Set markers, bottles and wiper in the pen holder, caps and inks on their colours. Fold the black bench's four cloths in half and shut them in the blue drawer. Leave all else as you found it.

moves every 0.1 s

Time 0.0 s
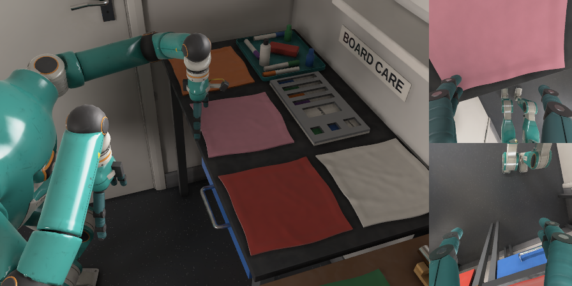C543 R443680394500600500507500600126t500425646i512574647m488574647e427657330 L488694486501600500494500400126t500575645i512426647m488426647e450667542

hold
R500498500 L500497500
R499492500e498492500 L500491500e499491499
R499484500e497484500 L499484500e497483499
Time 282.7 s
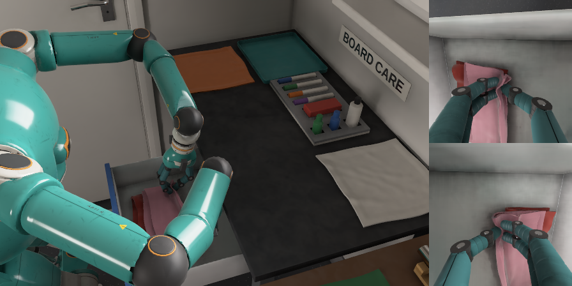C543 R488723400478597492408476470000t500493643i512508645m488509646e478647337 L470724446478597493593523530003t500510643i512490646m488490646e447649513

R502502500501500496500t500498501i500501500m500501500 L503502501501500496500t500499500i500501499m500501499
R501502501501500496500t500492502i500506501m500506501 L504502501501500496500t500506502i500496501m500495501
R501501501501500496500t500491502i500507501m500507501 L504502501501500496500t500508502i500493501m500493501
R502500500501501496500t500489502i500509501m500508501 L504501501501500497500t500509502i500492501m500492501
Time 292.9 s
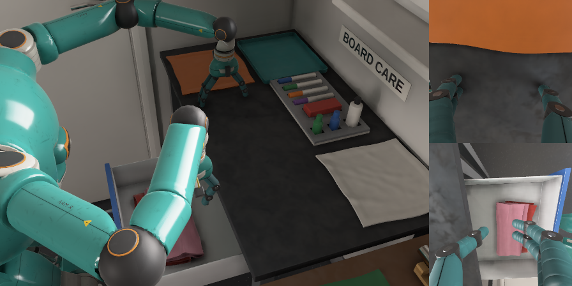C543 R489686400499600500405499470039t500471646i512528647m488528647e472628328 L506699519500600501595500531126t500575645i512426647m488426646e434636538

L503500489
L502500492e504497495
L501500496
hold
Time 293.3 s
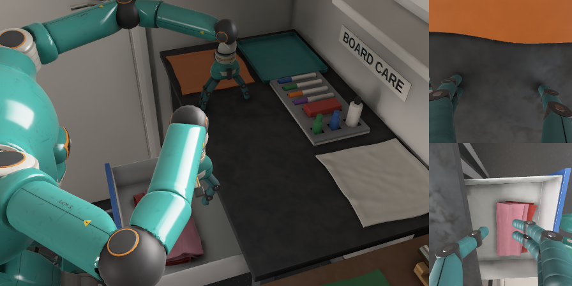C543 R489686400499600500405499470039t500471646i512528647m488528647e472628328 L507699517500600501595500531126t500575645i512426647m488426646e435635536

hold
hold
L499497505
L497495511
L496492516
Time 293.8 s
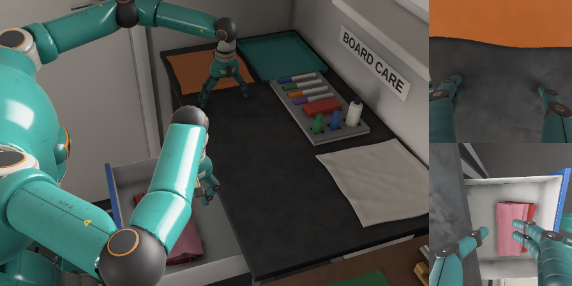C543 R489686400499600500405499470039t500471646i512528647m488528647e472628328 L507698519500600501595500531126t500575645i512426647m488426646e434635537

L495492519
L494494521
L493497522
L494498522
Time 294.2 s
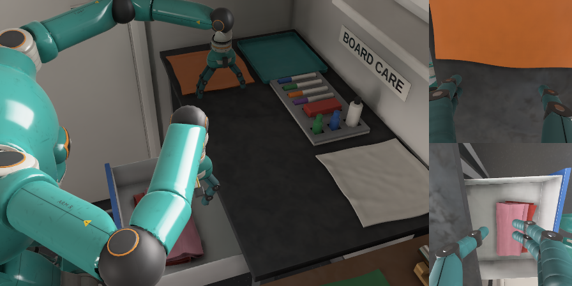C543 R489686400499600500405499470039t500471646i512528647m488528647e472628328 L504695528500600500595500531126t500575645i512426647m488426646e430633541

L494499522
L494500522
L494500521
L495502520
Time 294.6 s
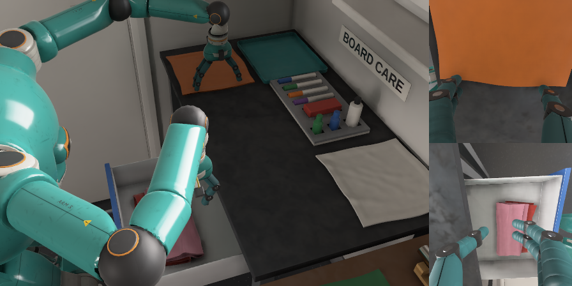C543 R489686400499600500405499470039t500471646i512528647m488528647e472628328 L501695537500600500595500531126t500575645i512426647m488426646e427633545

L495504517
L496505513
L498505508
L499504503
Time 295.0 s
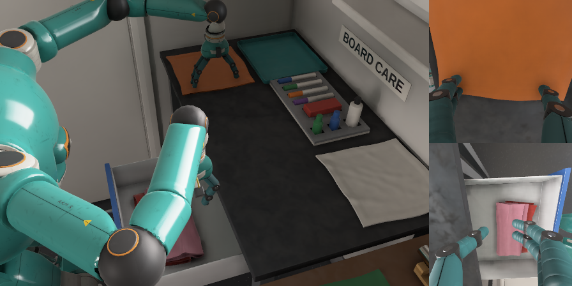C543 R489686400499600500405499470039t500471646i512528647m488528647e472628328 L499697543500600500595500531126t500575645i512426647m488426646e425634547

hold
L500500500
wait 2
L500501500
L500503500
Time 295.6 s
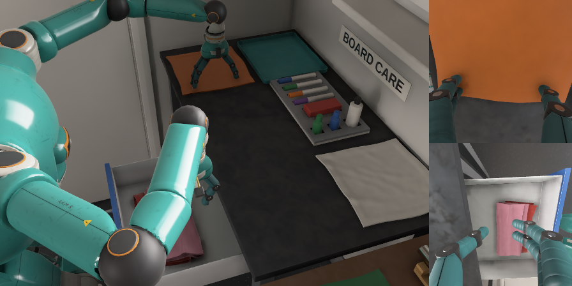C543 R489686400499600500405499470039t500471646i512528647m488528647e472628328 L499697544500600501595500531126t500575645i512426647m488426646e425635547

L500504500
L500503500
L500503500
L500503500
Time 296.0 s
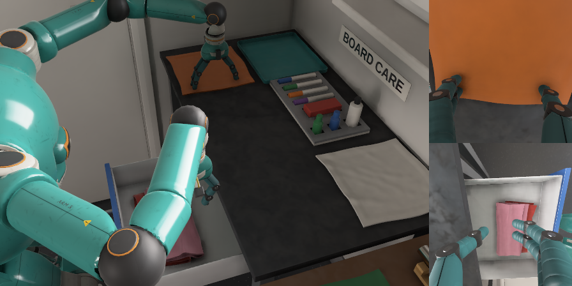C543 R489686400499600500405499470039t500471646i512528647m488528647e472628328 L499699544500600501595500531126t500575645i512426647m488426646e425635547

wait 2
L501502498
L501502496
R500500500 L502502495m500500501
L502502494
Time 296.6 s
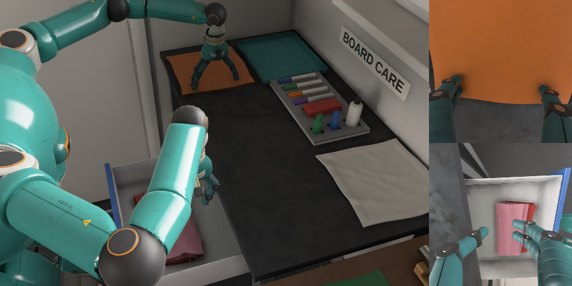C543 R489686400499600500405499469039t500471646i512528647m488528647e472628328 L499699543500600501595500531126t500576645i512426647m488425646e425635547

L502502494m500501501
L502502494
L502502494
L502502494t500499501
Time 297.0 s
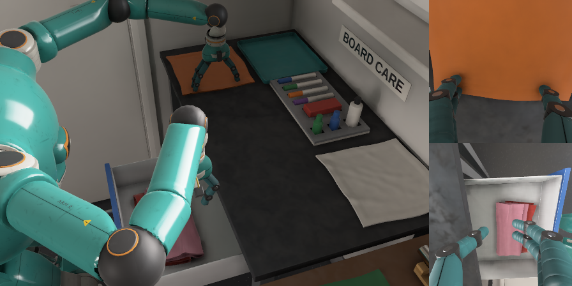C543 R488686400499600500405499470039t500471646i512528647m488528647e472628328 L500699541500600501595500531126t500576645i512426647m488425647e426635546

Lt500498501
Li500501500m500502501
Lm500502500
Lm500503500
R501500501t500499500i500501500m500501500 L500501498
